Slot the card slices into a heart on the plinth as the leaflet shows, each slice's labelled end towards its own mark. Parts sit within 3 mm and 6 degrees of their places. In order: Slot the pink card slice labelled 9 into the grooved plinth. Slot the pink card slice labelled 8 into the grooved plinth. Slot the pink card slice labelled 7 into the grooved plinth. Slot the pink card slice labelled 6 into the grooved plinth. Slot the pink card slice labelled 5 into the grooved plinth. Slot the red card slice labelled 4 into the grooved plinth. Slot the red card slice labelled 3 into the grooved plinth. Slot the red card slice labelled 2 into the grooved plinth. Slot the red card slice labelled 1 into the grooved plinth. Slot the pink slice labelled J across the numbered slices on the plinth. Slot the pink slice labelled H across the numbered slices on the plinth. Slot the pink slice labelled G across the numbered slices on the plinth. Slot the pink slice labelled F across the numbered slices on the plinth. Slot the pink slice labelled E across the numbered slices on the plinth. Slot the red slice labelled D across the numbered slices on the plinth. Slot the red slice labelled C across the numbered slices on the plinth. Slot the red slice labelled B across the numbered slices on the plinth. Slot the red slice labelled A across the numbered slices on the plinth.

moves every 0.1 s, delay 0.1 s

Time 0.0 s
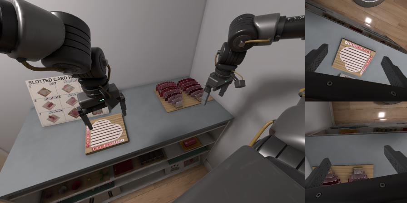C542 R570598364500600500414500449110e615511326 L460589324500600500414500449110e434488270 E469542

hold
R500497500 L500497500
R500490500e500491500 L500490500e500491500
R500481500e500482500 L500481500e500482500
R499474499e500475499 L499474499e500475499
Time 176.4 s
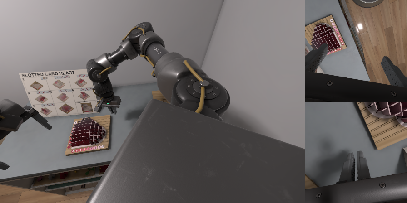C549 R442653362500600500400500510007e489555382 L413586287500600500459500409110e416490225 E434549

R497500498
R498500499
hold
hold
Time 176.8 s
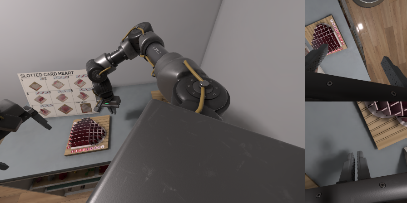C548 R442653362501600501400501510007e491555383 L413586287500600500459500409110e417490226 E434549

hold
hold
L499500499
hold
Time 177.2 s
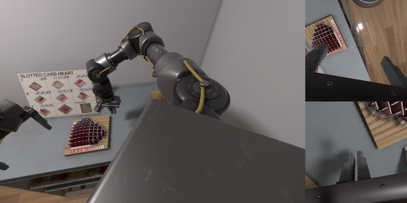C548 R442653362501600501400501510007e491555383 L413586287500600500459500409110e417490226 E434549

hold
R507491504500502500517
R516484509500504500500
R533482518500508500500
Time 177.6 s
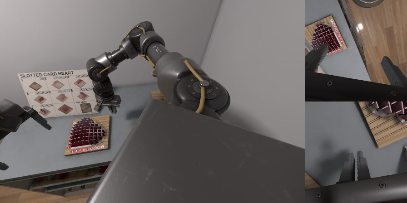C548 R443651363501600501401501511009e492554383 L413586287500600500459500409110e417490226 E434549

R549488525500511500500
R560493532500515500500
R565498535500518500500
R566500535500520500500
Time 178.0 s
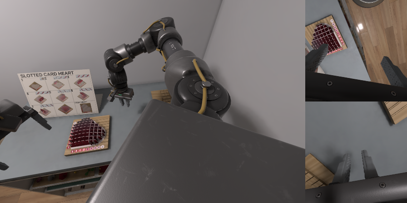C548 R462646374500600501404500527024e511552388 L413586287500600500459500409110e417490226 E434549

R565500535500521500500
R564499534500522499500
R565500535500524499500
R565500535500524500500
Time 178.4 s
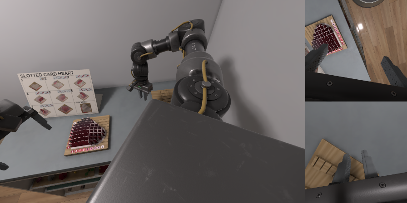C548 R488646388501600500416501554024e540553386 L413586287500600500459500409110e417490226 E434549

R566500535500524500500
R566500535500524500500
R565500535501524499500e541505479
R565500535501523499500e535503482
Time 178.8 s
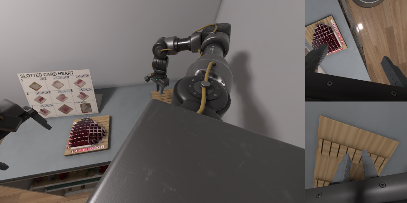C548 R514647402500600499438501578024e561554379 L413586287500600500459500409110e416490226 E434549

R563500534500522500500e527499485
R564500535500521500500e519492489
R564499535501519499500e512490493
R563499535501517499500e504490497
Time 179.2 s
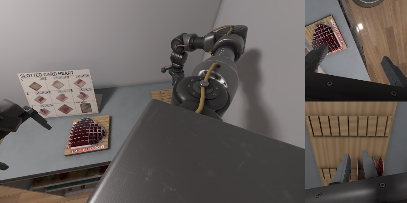C548 R539647416500600499464501593024e573553373 L413586287500600500459500409110e416490226 E434549

R557500532501514500500
R547500526501510500500
R533500518501506499500
R517500510500503499500
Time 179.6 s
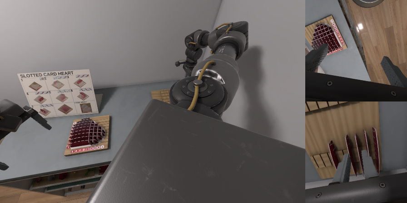C548 R561646427500600500481500598024e573551373 L413586287500600500459500409110e416490226 E434549

hold
R500499501
hold
hold
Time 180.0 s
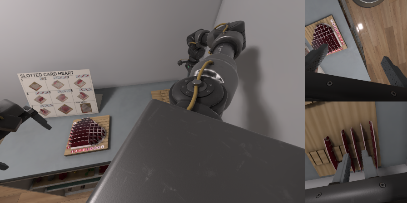C548 R564646429501600499483501598024e572551374 L413586287500600500459500409110e417490226 E434549

R507503499
R514508500
R523516500
R525524501
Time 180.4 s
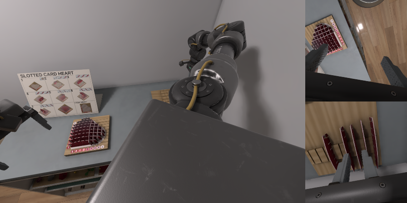C548 R567648429501600499483501598024e572551374 L413586287500600500458500409110e417490226 E434549

R520532500
R511535500
R504530500e484505508
R500522500
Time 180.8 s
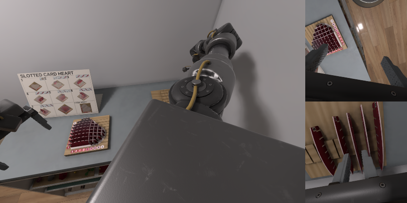C548 R574661429501600499483501598024e568554376 L413586287500600500458500409110e416490226 E434549

R500511498
hold
hold
R500500500501500500476
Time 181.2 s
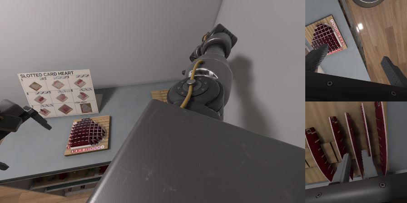C548 R574665429501600499483501598024e564555378 L413586287500600500459500409110e417490226 E434549

hold
hold
R500499500
hold
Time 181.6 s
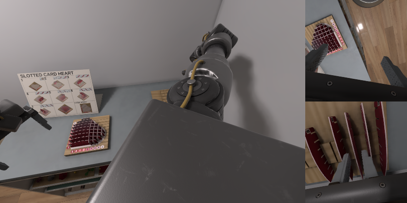C548 R574665429501600500483500598024e564555378 L413586287500600500459500409110e417490226 E434549

hold
hold
hold
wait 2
R500497500
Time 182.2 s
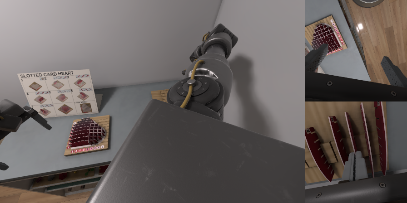C548 R574665429501600500483500598002e565555378 L413586287500600500459500409110e417490226 E434549

R500495500
R500491499
R500488499
R500482500
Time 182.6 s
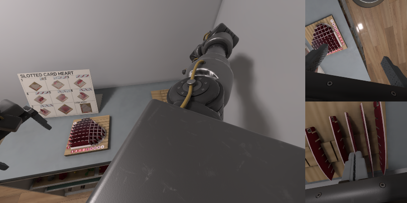C548 R574664429501600500483500598001e566554377 L413586287500600500459500409110e417490226 E434549

R499474499
R495462497500499500500e515480491 Le500500500
R488454493499497500500
R469462483499494500500
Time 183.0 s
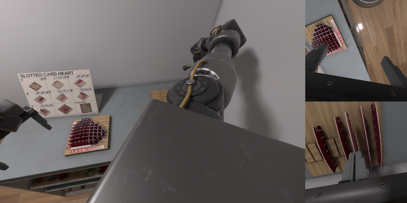C549 R573654429501600500482500598001e571550374 L413586287500600500459500409110e417490226 E434549

R449478473499491500500
R437492467500488500500
R435498467500486500500e501499499
R435501466499485501500e495505504
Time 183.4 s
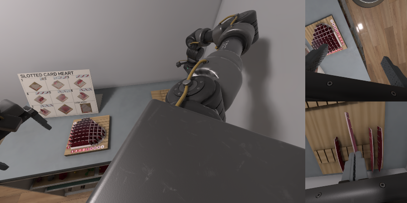C548 R557643420501600500472500596001e576542371 L413586287500600500459500409110e416490226 E434549

R435501467499484501500e489508508
R436500466499483500500e483509512
R437501466500482500500e478512514
R435499466500481500500
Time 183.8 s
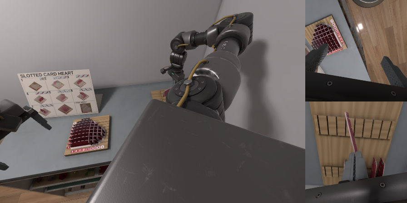C548 R532643407501600500452501587001e572545373 L413586287500600500458500409110e416489226 E434549

R436500466499481500500
R435500467499480500500
R436501468499480500500
R436501467500479500500e448518519
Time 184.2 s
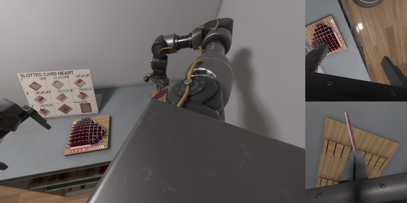C548 R506643394501600500430501572001e560551380 L413586287500600500459500409110e417489226 E434549

R436500466500479500500
R436499467500479501500e438510513
R436500465499479500500e433506509
R436499467500480500500e427496505
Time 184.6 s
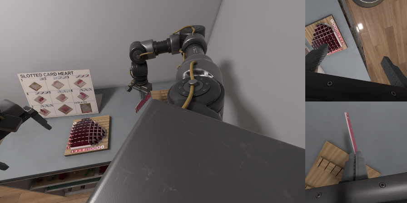C548 R481643381501600500413501549001e537558387 L413586287500600500459500409110e417490226 E434549

R436500466500480500500e423487500
R436501467500481500500e423478494 Le499501500
R436499467500481501500e424478488 Le500501500
R436498467500482501500e429485483
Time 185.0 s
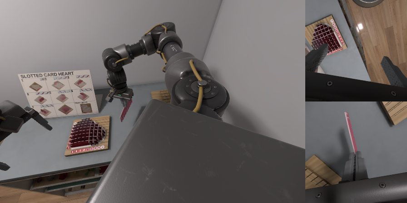C548 R456644368501600500403501524001e508554387 L413587287500600500459500409110e416490226 E434549

R437499466500483500500
R437499467500485500500
R437500466499486500500e435491466
R438500467499487501500e441491464
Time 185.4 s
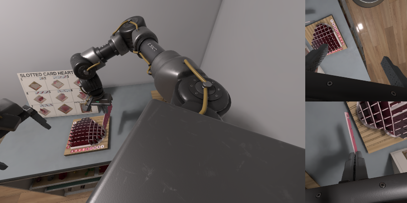C548 R431643355501600501400501501001e480549379 L413585287500600500459500409110e417489226 E434549

R443499471500489501500e447494461
R455499476500492501500e461501468
R467500482500495501500
R483500491
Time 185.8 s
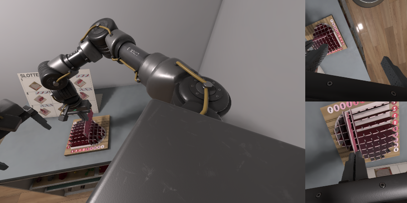C548 R409643344501600500401501485001e459547365 L413586287500600500459500409110e417490226 E434549

hold
R500500501500500500500
hold
hold
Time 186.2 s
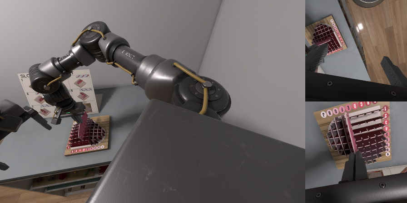C548 R404644341500600500401500483001e455548361 L413586287500600500458500409110e416490226 E434549

hold
R500501499501500500500
R501503500
R501505500
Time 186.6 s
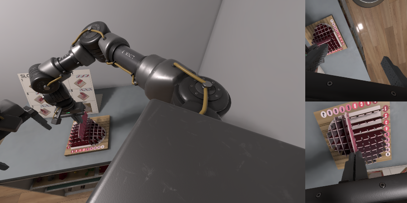C548 R404644341500600501401501483001e455548361 L413586287500600500459500409110e417490226 E434549

R501506500
R500506500
R500506500
R500506500501500501500
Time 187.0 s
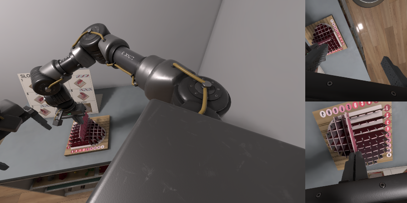C548 R405646341501600501401501483001e455550360 L413586287500600500459500409110e416490226 E434549

R501506500
R501506500
R500506500
R500506500
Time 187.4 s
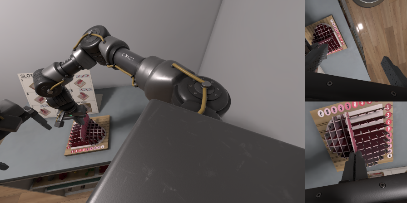C548 R405648341500600502401500483001e455551361 L413586287500600500459500409110e416490226 E434549

R500506500
R500506500
R500506500
R500506500
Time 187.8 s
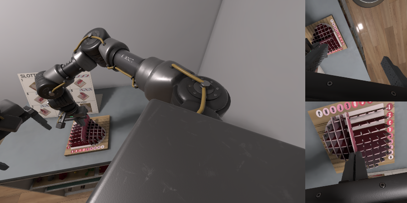C548 R405651341500600502401500483001e455553360 L413586287500600500459500409110e416490226 E434549

R500506500
R500506499
R500506499
R500506500
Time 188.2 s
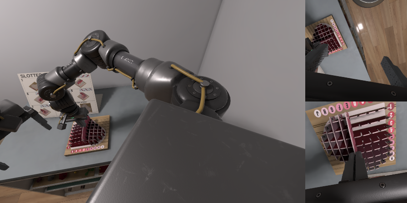C548 R405653341500600502401500483001e454555360 L413586287500600500459500409110e416490226 E434549

R500506500
R500506500
R500506500
R500506500
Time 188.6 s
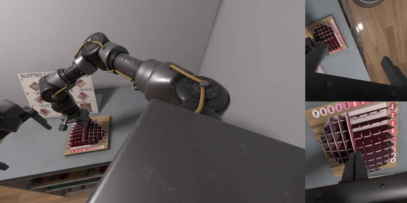C548 R405656341500600502401500483001e454556359 L413586287500600500459500409110e416490226 E434549

R500506500
R500506499
R500506499
R500505500500500500510
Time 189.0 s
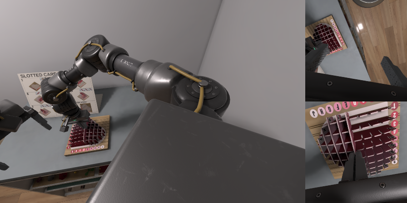C548 R405658341500600502401500483001e454558359 L413586287500600500459500409110e416490226 E434549

R500502500500500500507
hold
hold
hold
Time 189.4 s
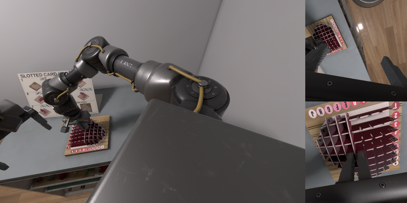C548 R405660341500600502401500483008e454559359 L413586287500600500459500409110e416490226 E434549

hold
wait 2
R501489500499501500500
R505478502499502499500
R518470511499505500500
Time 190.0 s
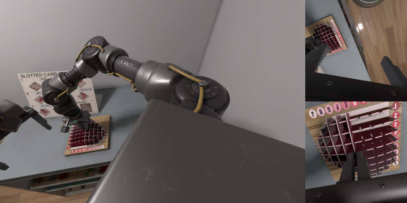C548 R405659341500600501401500484007e454558359 L413586287500600500459500409110e417490226 E434549

R534471520500507499517
R549479530500511500500
R557489535500513500500
R563497538499515500500
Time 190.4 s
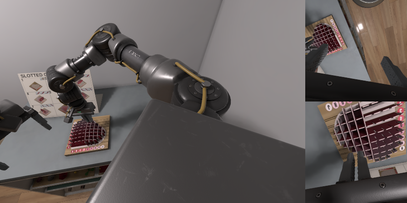C548 R416648348500600501400500493015e465551369 L413586287500600500458500409110e417490226 E434549

R562499537499516499500
R562500537500517499500
R560499536500518499500
R561499536500519500500
